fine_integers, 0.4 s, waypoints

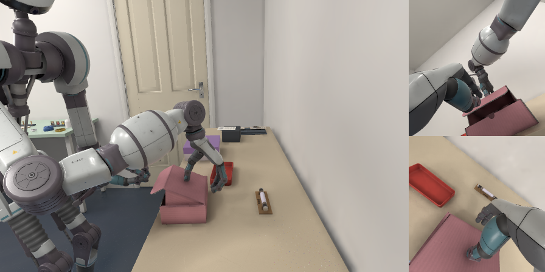R 692 7 878, -38 -7 -92, 91 18 -39, 79, tips 22 11 154, 30 109 155, 6 112 154. L 497 -35 902, 92 21 -32, -31 -7 -95, 0, tips 19 -51 152, 31 -65 155, 6 -64 154. Base. Camera 932 -795 1295, -25 92 -29, 97 24 -6
69222,747,87837,-18155,-22035,4395,7929,2163,1083,15403,2985,10904,15545,625,11198,15426,49694,-3550,90169,-15663,12545,-8988,0,1921,-5071,15176,3066,-6465,15454,644,-6399,15436,0,0,0

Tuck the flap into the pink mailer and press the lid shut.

68846,671,87410,-17093,-21054,6245,6398,2190,2062,15263,2982,10041,15449,628,10354,15425,49749,-3542,90119,-15680,12523,-9010,52,2019,-5263,15176,3052,-6398,15429,655,-6361,15414,4,5,1
